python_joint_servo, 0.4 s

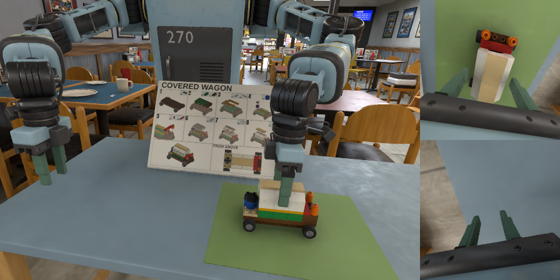R joints 84 29 -85 61 -104 76 -54, 583 -250 113, 1 -1 -100, -100 5 -1, 40. L joints 86 34 -95 70 -100 70 -54, 550 261 93, 1 0 -100, 100 -5 1, 82. Torso joints 486. Base. Camera 1044 137 401, -92 -7 -37, -9 100 2
right.servo_j([1.467, 0.502, -1.490, 1.065, -1.817, 1.331, -0.944])
right.gripper.move(0.040)
left.servo_j([1.504, 0.599, -1.662, 1.224, -1.747, 1.215, -0.950])
left.gripper.move(0.082)
torso.move(0.486)
base.move(0.000, 0.000, 0.000)

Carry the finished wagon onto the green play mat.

right.servo_j([1.467, 0.503, -1.491, 1.067, -1.818, 1.331, -0.943])
left.servo_j([1.586, 0.696, -1.640, 1.409, -1.730, 1.312, -0.879])
